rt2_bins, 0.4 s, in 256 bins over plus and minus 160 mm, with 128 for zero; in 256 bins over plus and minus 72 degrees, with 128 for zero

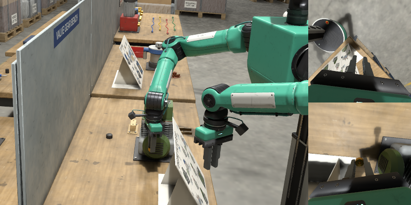R 497 -221 115, 1 0 -100, 4 -100 0, 24. L 452 324 319, -1 0 -100, 92 39 -1, 19. Base. Camera 924 1455 933, -23 -91 -34, -97 23 6

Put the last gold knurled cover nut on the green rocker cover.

0 108 93 180 128 128 202 255 128 128 128 128 128 128 211 128 128 128
